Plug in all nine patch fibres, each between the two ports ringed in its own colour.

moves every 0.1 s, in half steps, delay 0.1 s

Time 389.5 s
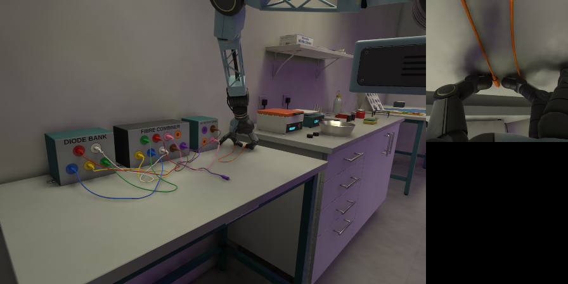C513 R543579561518590539416493554015t500479657i530625657m500518660r470623659e516434454

Rm500495500
Rt500503500m500495500
Rt500503501m500495500
Rt500504501m500495500
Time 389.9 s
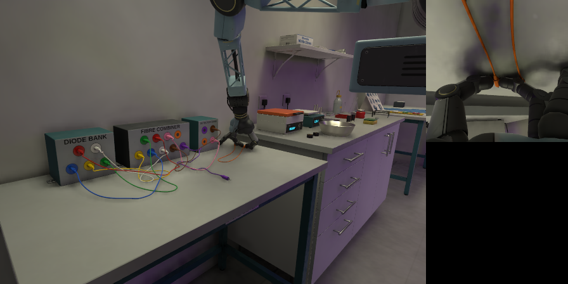C513 R544579561518590539416493554008t500482657i530625657m500513660r470623659e516434454

Rt500502499i500499501m500494497r500501499
Rt500510493i500494506m500482487r500498502
Rt500517488i500493506m500471477r500494505
Rt500518488i500493506m500471477r500491507
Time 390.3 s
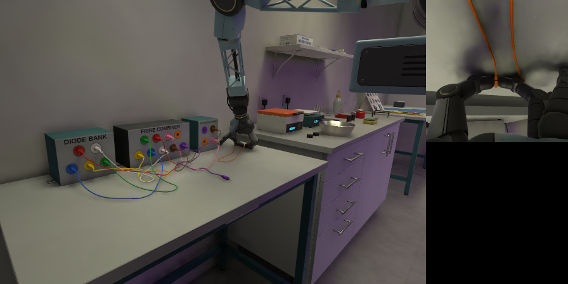C513 R543579561518590539416493554005t500483657i530623659m500511660r470622660e516434454

Ri500492506m500470477r500491507
R502502499500500500500t500519486i500492506m500469475r500493505
Rt500522486m500467475r500497502
Ri500492506
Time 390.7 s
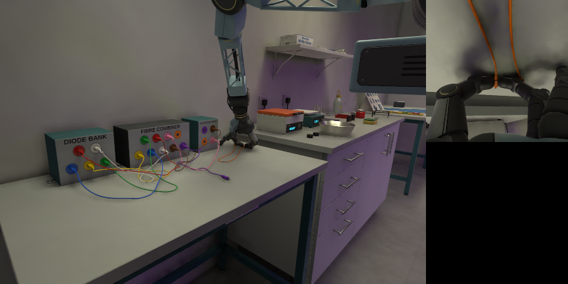C513 R543579561517590539416492554005t500483657i530620661m500511660r470608670e516433455

R503500500
hold
Rt500521485i500492506m500466473r500502499
R504498499
R506482495
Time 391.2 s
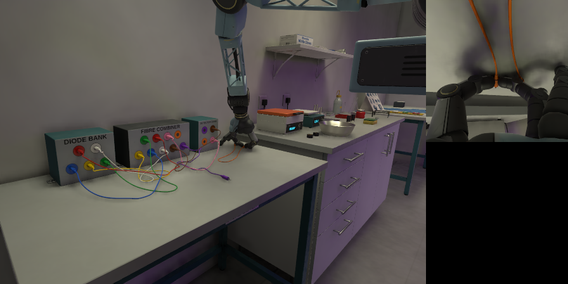C513 R543578561516590539416492553004t500484658i530618662m500511661r470606672e517432455

R509464486
R518438466t500520486i500492505m500468475
R524420442t500517488i500492505m500472479r500498501e509400465
R525412422t500514491i500492505m500476484r500496502
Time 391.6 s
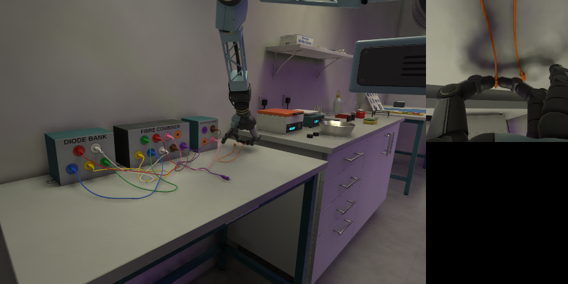C513 R545572558517590539416493553004t500484658i530610668m500511661r470608671e517425452

R524416415500500500500i500492505r500498501
R515440429498496501500t500516489i500492505m500473480r500497501
R509466452500494503500t500519487i500494503m500470477r500497502
R506482468501492504500t500520485i500498501m500468474
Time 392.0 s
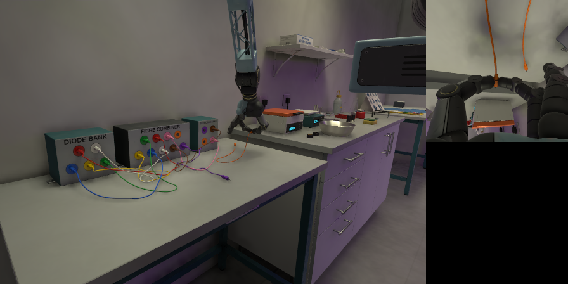C513 R549555542515590540415491552004t500484658i530601674m500511661r470604672e523401445

R503484470501492504500r500496502
R505480469501492504500t500517488i500498500m500472479r500499500
R502480469501492504500t500517489i500498500m500473480e591442540
R502486475501492504500t500517488m500472479r500499500e598452547
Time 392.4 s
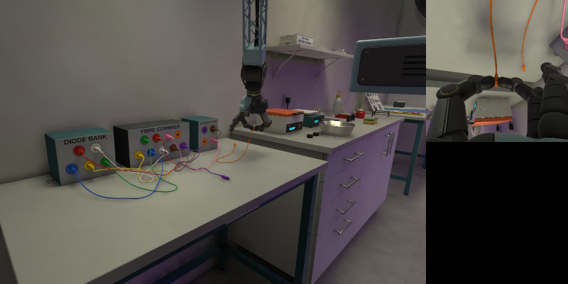C513 R550551535510590542412488547004t500484658i530598675m500511661r470600675e539386453

R501490480500490506500t500519486i500498501m500469476r500497501
R497490484501490507500t500521484m500466472
R495490486502488509500r500497501
R495492486502488509500t500521485m500467474r500496501
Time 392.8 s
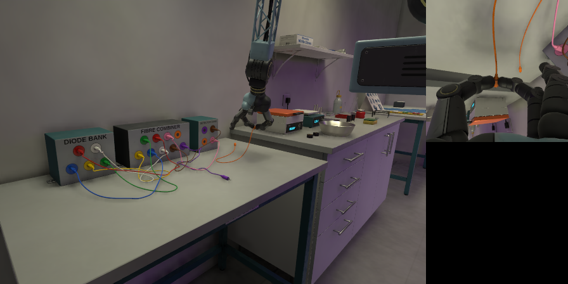C513 R550549531504590544410485541004t500484658i530595676m500511661r470598675e558378462

R498494486502490509500m500468474r500497501
R497494484501490507500m500466473
R497492484501488507500t500519486i500499500m500469476r500499501
R497492484501488507500t500516489i500495502m500473481r500494502
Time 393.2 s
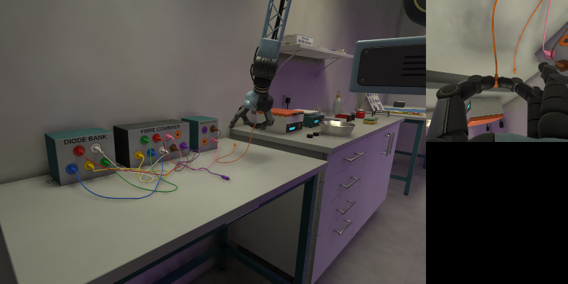C513 R549547527496589546408479533004t500484658i530594677m500511661r470594676e572375468

R498494486502488509500t500513491i500495502m500478485
R495498486502486509500t500514491i500498501m500477484r500497501
R494498487502484511500t500513491i500501500m500479485r500501500
R492498485501484513500t500512492m500481487
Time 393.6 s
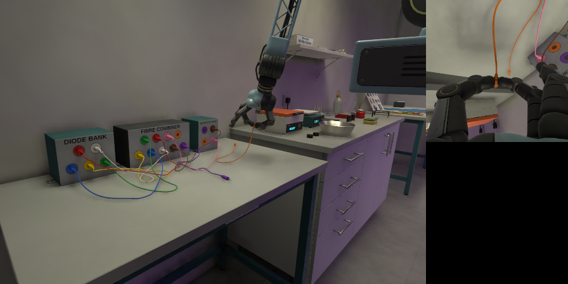C513 R548546524487588546407474524004t500484658i530590678m500511661r470589678e583374472

R494498487501484513500t500513491i500502499m500479485r500503499
R492498485502482511500t500515490i500502499m500475483
R494500484501482510500t500517488m500472479r500503499e580518531
R492500485499482511500t500520486i500502499m500469476e597526535
